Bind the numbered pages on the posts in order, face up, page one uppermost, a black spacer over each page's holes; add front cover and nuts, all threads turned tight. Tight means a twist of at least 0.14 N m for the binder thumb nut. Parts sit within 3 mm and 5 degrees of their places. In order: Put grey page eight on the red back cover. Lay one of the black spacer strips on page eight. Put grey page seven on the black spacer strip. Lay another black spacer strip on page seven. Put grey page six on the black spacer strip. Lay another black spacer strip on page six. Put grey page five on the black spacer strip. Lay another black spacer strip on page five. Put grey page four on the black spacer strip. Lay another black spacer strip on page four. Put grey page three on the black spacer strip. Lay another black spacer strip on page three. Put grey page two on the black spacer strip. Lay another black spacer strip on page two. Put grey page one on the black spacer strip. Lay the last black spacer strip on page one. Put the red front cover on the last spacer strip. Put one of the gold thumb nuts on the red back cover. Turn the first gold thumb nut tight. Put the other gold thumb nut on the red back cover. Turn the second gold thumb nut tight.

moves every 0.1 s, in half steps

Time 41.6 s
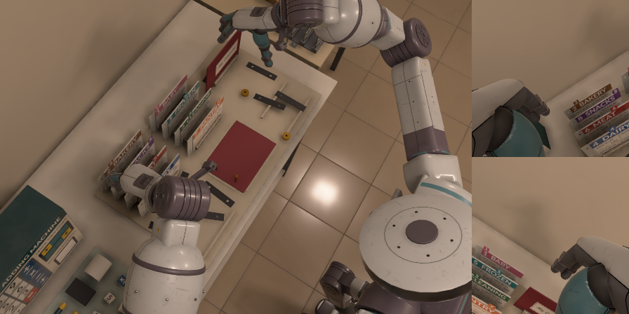C565 R529765450500600500416500555119t521486652i530630654m506630655e643772465 L469771347500600500584500445119t522514652i530370654m506370654e479767228

hold
B495501494
B484503479
B471506463
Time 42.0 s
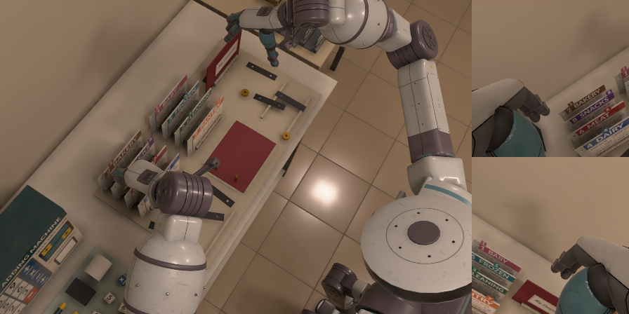C565 R533766452501600500418500557119t521486652i530630654m506630655e649772463 L471772350501600500582499443119t522514652i530370654m506370654e480767231

B464508454
B467507459
B479504474
hold
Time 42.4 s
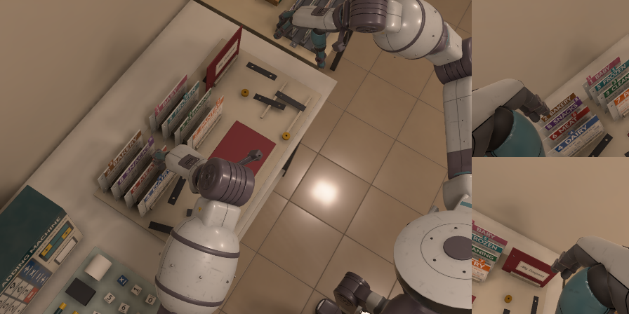C565 R566763452499600501425498566119t521486652i530630654m506630655e679772451 L493770358499600500575501434119t522514652i530370654m506370654e483766240

hold
hold
hold
hold
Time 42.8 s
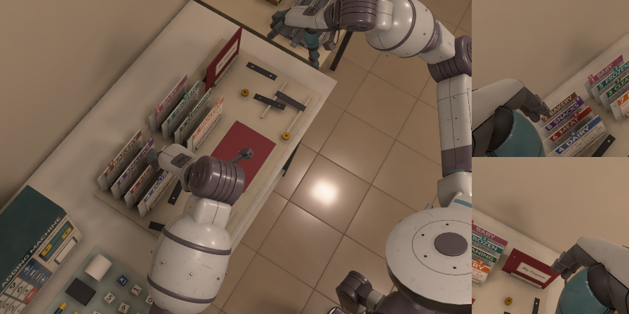C565 R562765453500600500425500566119t521486652i530630654m506630655e678772451 L489772359500600500575500434119t522514652i530370654m506370654e483767240

hold
hold
hold
hold
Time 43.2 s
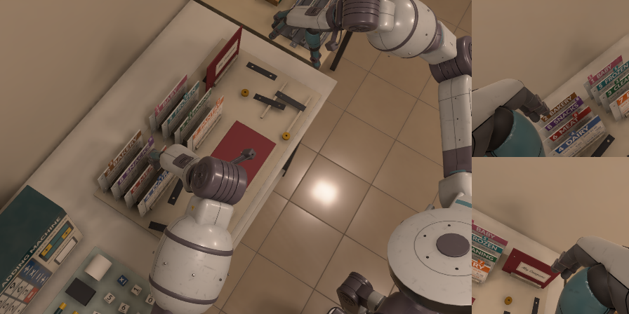C565 R563765453500600500425500566119t521486652i530630654m506630655e678772451 L490772359500600500575500434119t522514652i530370654m506370654e483767240

hold
L479514505504498496500t500497501i500503501m500503500
L451532515509496490500t500494501i500507501m500507500
L426552522515492484500t500491501i500509501m500510500
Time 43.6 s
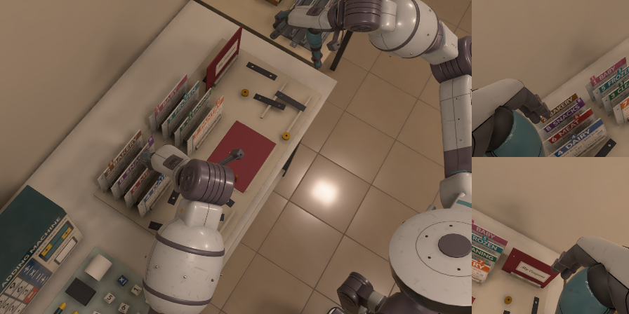C565 R563765453500600500425499566119t521486652i530630654m506630655e678772451 L484776362505600504576499435113t522509653i530377655m506375654e483770239

L415560525519492482500t500490500i500510500m500511500
L409564526519490482500t500490500i500509500m500511500e498548482
L409562526519490482500t499489500i500510500m500510500e499542483
L411562527520490481500t500489500i500510500m500510500
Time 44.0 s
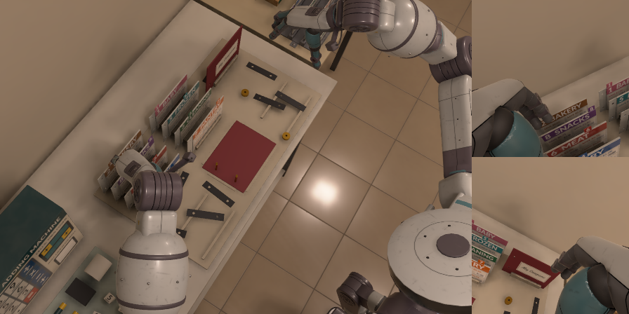C565 R563765453500600500425500566119t521486652i530630654m506630655e678772451 L467787367517597516580496440090t522497653i530388655m506387654e482780236

L411564527520490481500t500489500i500510500m500510500
L411564527519490482500t500489500i500510500m500511500
L415562525518490484500t500489500i500511500m500511500
L440556519514492488500t500490500i500511500m500511500e500532503
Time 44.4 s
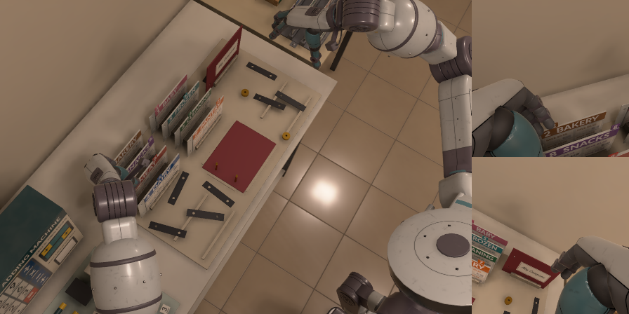C565 R563765453500600500425500566119t521486652i530630654m506630655e678772451 L447802374530590531583491445058t521482653i530403655m506403655e482790237

L465546512508496494500t500491500i500511500m500511500e503524494
L486526504506498500500t500491500i500511500m500511500e501514496
L496508502t500491500i500511500m500511500e500502497
Lt500491500i500511500m500511500e500498497
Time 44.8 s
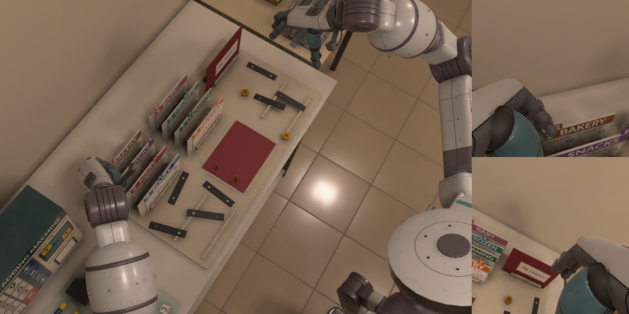C565 R563765453500600500425500566119t521486652i530630654m506630655e678772451 L445807375531589534584492446033t521471653i530417655m506417655e482793236

L501500501500500500500t500490500i500507500m500505500
Lt500491500i500505500m500505500
Lt500498499i500504499m500502499
Lt500501500i500501500m500501500
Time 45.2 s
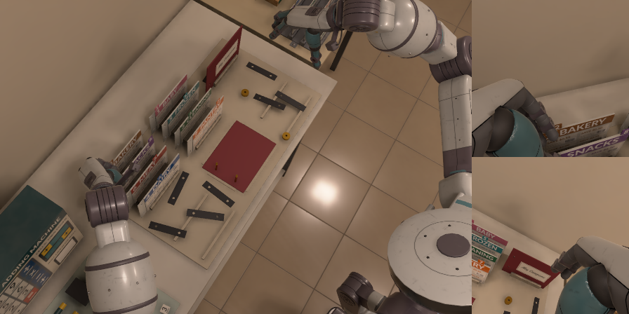C565 R563765453500600500425500566119t521486652i530630654m506630655e678772451 L445807376531589534584491446019t522463653i530424655m506423654e482793237

Lt500498500m500501500
R499502499 Lt500496499i500502499m500501500
R498504496496500502500 Lt500499500i500500499
R497506492493498502500 Li500500499
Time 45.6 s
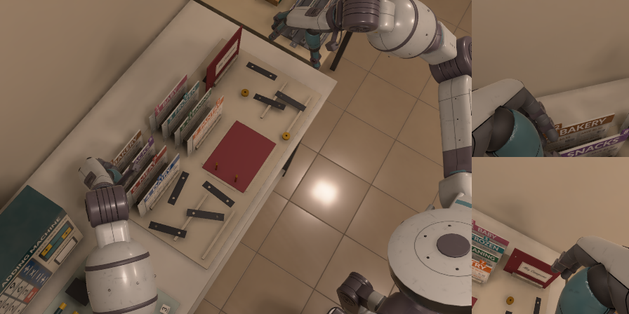C565 R563766452499600499425500566119t521486652i530630654m506630655e678772451 L445806376531589534584491446016t522461653i530425654m506424654e482793237

R496508486490498502500 Lt500497500i500502500m500501500
R495512482489498503500e507502501 Lt501492498i500505499m500502499
R493514478486498504500e508502500 Lt501489497i500507498m500503499
R494514473482498505500e508504500 Lt499503501i500497501m500499501
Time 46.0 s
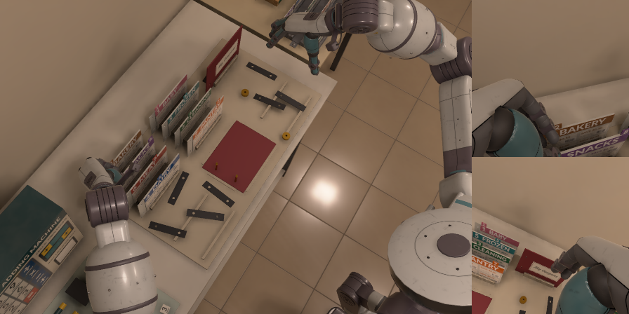C565 R561768448498600491424504564119t521486652i530630654m506630655e679773451 L445806376531589534584491446006t522454651i530429653m506425653e482793236

R494516471479498505500e510512501 Lt499506502m500498501
R494518468476498505500e510514501
R491520462473498506500e510514501 L500500500
R491516457468498506500e511508499
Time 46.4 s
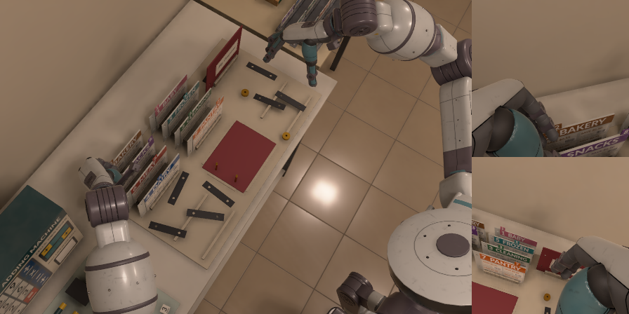C565 R560771441494597475422511562119t521486652i530630654m506630655e681776452 L445806376531589534584491446015t521460653i530424655m506424655e482793237

R493514454465500506500e511510499
R496510451462500506500e514512499
R496512448461500505500e516520501
R497504446456502504500e514516499
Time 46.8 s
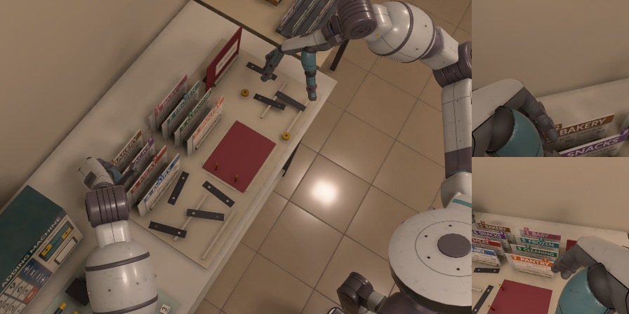C565 R558774427490584447421526556119t521486652i530630654m506630655e684778451 L445807375531589534584491446016t521460653i530424655m506424655e482792236

R499500445452504502500e517516499
R500492443449504503500e520518499
R503490443446504503500e520522499
R502480448443506500500e521516498
